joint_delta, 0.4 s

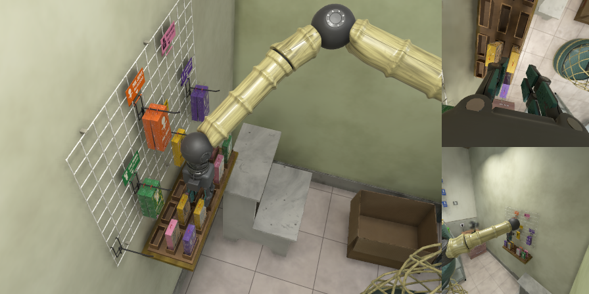R joints 104 30 52 82 109 63 -34, 862 -187 201, -1 1 -100, -97 23 1, 38. Torso joints 781. Base. Camera 740 496 1301, 5 -62 -78, -100 -8 0

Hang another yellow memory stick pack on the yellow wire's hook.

R490493498487495494497500 B500500500
